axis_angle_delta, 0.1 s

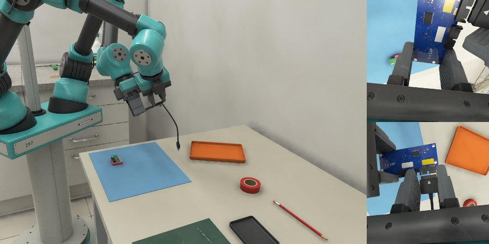R 651 -13 230, -13 45 -89, 56 77 31, 26. L 595 -39 181, 52 -4 -85, 64 -64 42, 39. Camera 1186 -780 523, -46 81 -37, 86 50 4

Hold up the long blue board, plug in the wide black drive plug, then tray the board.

right position: 0.0 0.0 0.0; rotation: 0.39 -0.88 -0.28 0.1; gripper: 0.0
left position: 0.0 0.0 0.0; gripper: 2.9
